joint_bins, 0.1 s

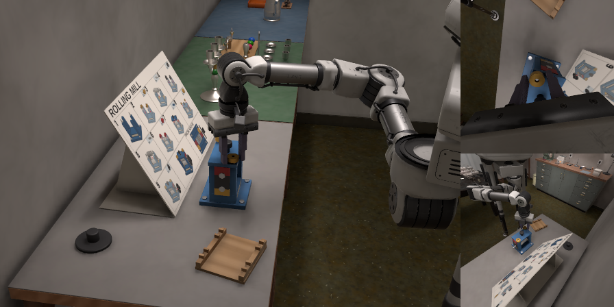R joints 70 102 -77 107 -74 99 -98, 685 -120 146, -1 0 -100, 68 73 0, 36. Torso joints 604. Base. Camera 227 910 788, 36 -79 -49, -91 -42 1

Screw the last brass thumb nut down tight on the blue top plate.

128 128 128 127 130 128 85 83 127 128 128 128
